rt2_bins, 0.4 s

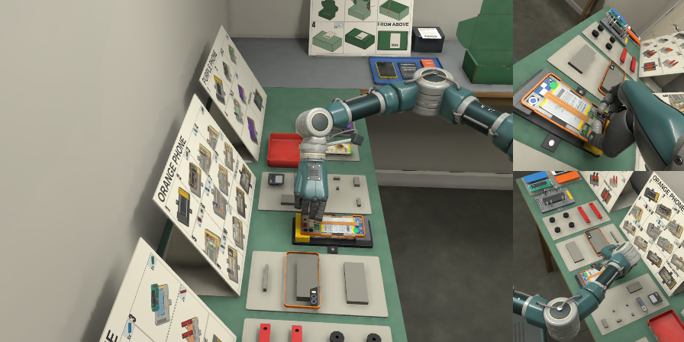R 548 -56 47, 1 2 -100, -27 96 2, 6, tips 18 32 106, 18 62 108, 6 43 74, -10 39 65, -22 39 59. Base. Camera 379 825 833, 27 -76 -59, -94 -33 -2

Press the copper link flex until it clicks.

0 128 128 128 128 128 128 233 128 126 132 127 132 133 128 128 128 128 129 129 128 128 129 128 128 128
